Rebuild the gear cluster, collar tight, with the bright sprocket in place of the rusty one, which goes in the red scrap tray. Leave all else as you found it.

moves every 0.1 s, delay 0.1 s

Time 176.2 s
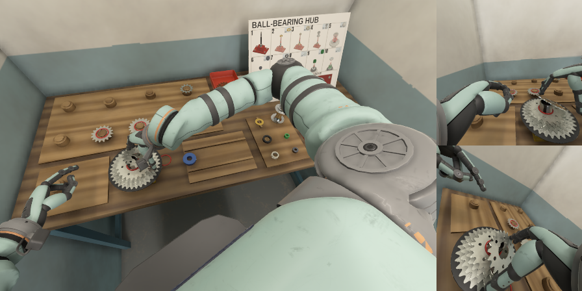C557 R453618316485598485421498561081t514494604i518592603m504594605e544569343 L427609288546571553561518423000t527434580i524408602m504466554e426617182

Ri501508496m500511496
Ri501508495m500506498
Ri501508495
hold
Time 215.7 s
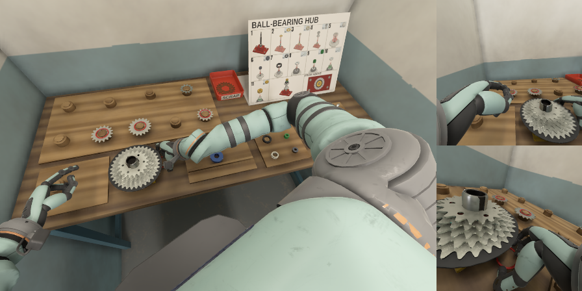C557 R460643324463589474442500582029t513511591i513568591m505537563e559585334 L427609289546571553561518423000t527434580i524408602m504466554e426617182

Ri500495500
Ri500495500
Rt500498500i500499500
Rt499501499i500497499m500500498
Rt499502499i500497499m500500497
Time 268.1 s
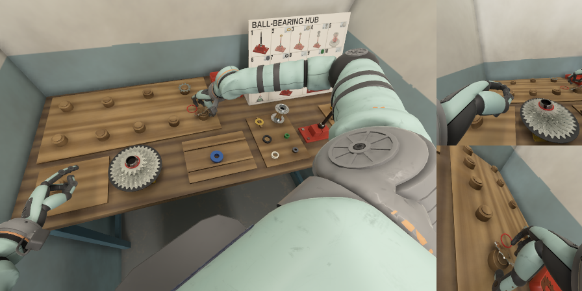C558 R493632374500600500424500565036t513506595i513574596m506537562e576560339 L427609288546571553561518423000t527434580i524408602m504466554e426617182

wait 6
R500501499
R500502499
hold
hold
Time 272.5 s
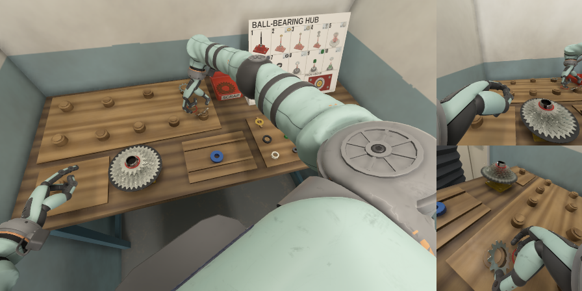C558 R489634378543587476413534466036t513506595i513573596m506537562e526567340 L427609288546571553561518423000t527434580i524408602m504466554e426617182

R503503498
R503503497500500501500
R502503497
R502502498
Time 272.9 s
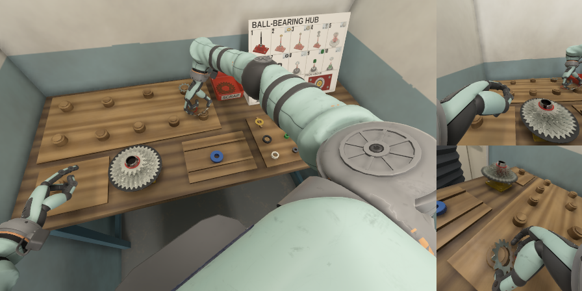C558 R491635377542587475412532466036t513506595i513573596m506537562e530568341 L427609288546571553561518423000t527434580i524408602m504466554e426617182

hold
R501501499
R501502498t500499500i500499500
hold
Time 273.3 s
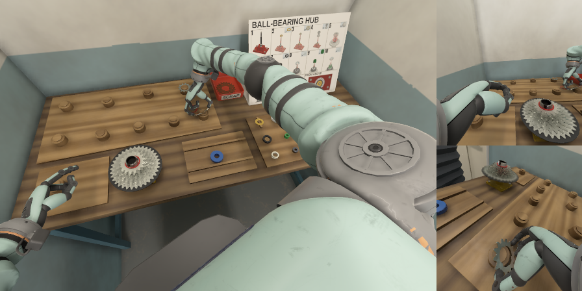C558 R491636377541588475412532466037t513506595i513574596m506537562e531569341 L427609288546571553561518423000t527434580i524408602m504466554e426617182

hold
R501500499
hold
Rt500501500
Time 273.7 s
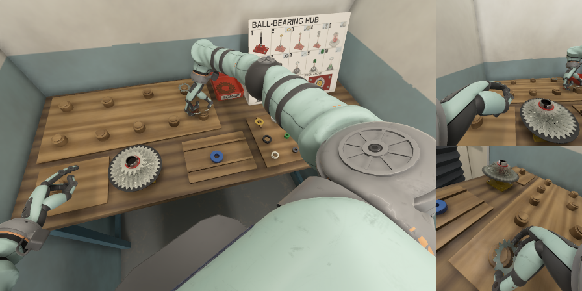C558 R491636377541587475412532466037t513505595i513573596m506537562e531569341 L427609288546571553561518423000t527434580i524408602m504466554e426617182

hold
hold
hold
R499499500
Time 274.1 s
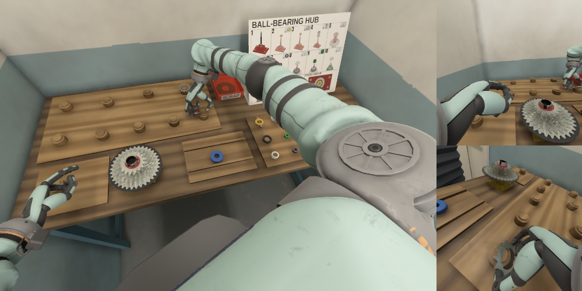C558 R491636377541588475412532466036t513506595i513573596m506537562e531569341 L427609288546571553561518423000t527434580i524408602m504466554e426617182

R498498500
R496498499
R495499499
R497499499
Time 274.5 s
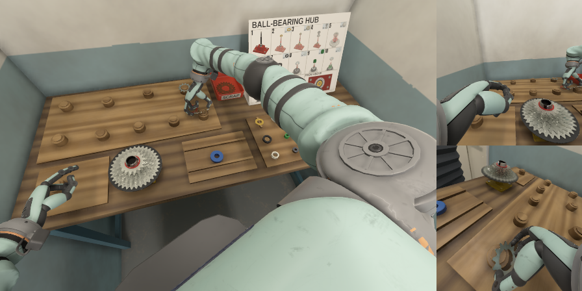C558 R490636377541587475412532466036t513506595i513573596m506537562e530569341 L427609288546571553561518423000t527434580i524408602m504466554e426617182

hold
hold
hold
hold
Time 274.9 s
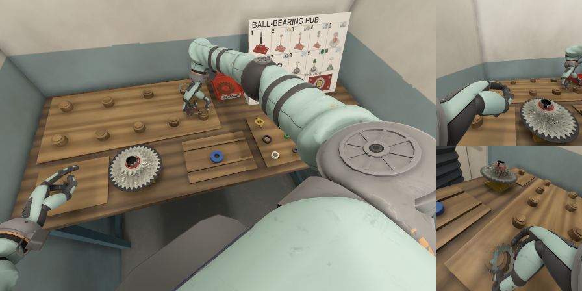C558 R489635377541588475411532466036t513506595i513573596m506537562e528568341 L427609288546571553561518423000t527434580i524408602m504466554e426617182

R498490504
R496482509501501500500
R498486506504508501500
R501493500506515502500
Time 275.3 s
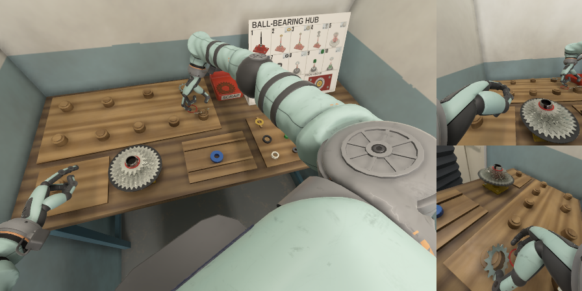C558 R488631379540588475411532469036t513506595i513573596m506537562e526566341 L427609288546571553561518423000t527434580i524408602m504466554e427617182

R505496497507518504500
R505496497508519504500
R505496496508520504500
R504497495508520505500
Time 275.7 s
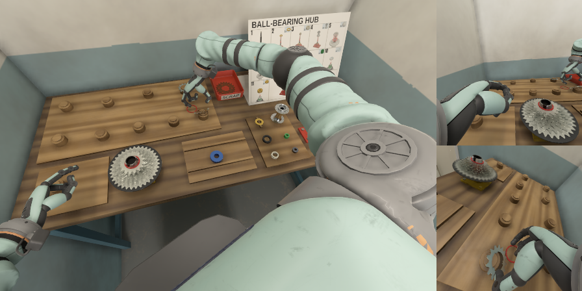C558 R489629379528593476405530502036t513506595i513573596m506537562e551562344 L427609288546571553561518423000t527434580i524408602m504466554e426617182

R505497495508519505500
R506497495508519504500
R505496495508520504500
R504497495508520504500
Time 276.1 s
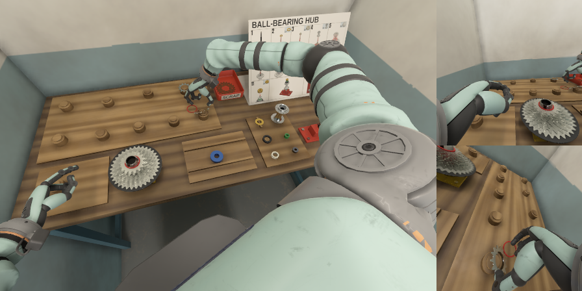C558 R490628377517597481407523530036t513506595i513573596m506537562e562559343 L427609288546571553561518423000t527434580i524408602m504466554e426617182

R504497495508519504500
R505497495508519504500
R505497495507519504500
R504497495507519503500
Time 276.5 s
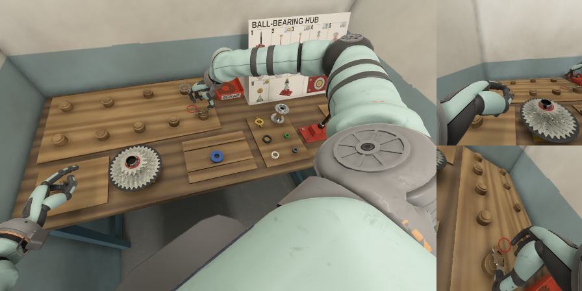C558 R492626376507599490420512558036t513506595i513573596m506537562e571555342 L427609288546571553561518423000t527434580i524408602m504466554e426617182

R503497495507517503500
R503497496506514503500
R502499497504511502500
R501499499503507501500
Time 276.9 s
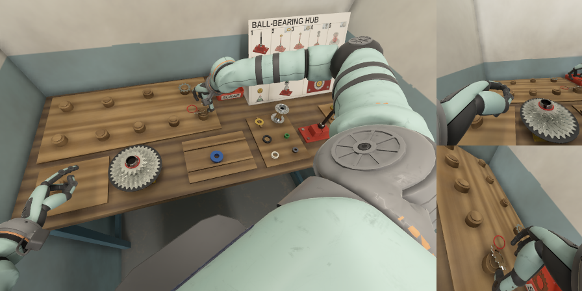C558 R493625374501600498435502576036t513506595i513573596m506537562e575555340 L427609288546571553561518423000t527434580i524408602m504466554e426617182

R501500499502504501500
hold
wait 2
Rt509505502i500506501m499500504
Rt532522501i502520502m499506524
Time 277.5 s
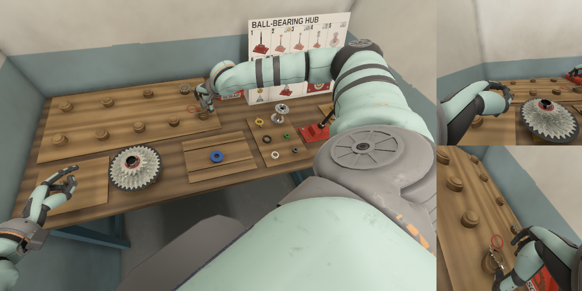C558 R493625374500600500439500580036t513506595i513573596m506537562e576556340 L427609288546571553561518423000t527434580i524408602m504466554e426617182

Rt545542491i505533497m497540543
Rt539558477i507536489m499578530
Rt511562466i507528485m499582505
Rt491548471i506516488m499556485
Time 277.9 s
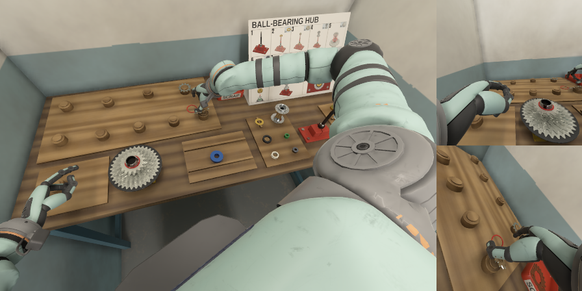C558 R493625374500600500439500580034t557540590i516604594m504568605e576556340 L427609288546571553561518423000t527434580i524408602m504466554e426617182

Rt490525482i503506495
Rt492508496i499494506m500501499
Rt495490508i493470521m499471513
Rt489477513i492443524m500429504
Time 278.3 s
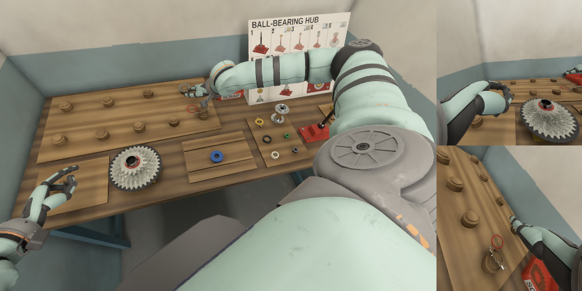C558 R493625374500600500439500580023t553585562i521618584m503623591e576556340 L427609288546571553561518423000t527434580i524408602m504466554e426617182

Rt479466509i495432514m502421475
Rt470461498i498451504m502443459
Rt477472494
Ri500492498
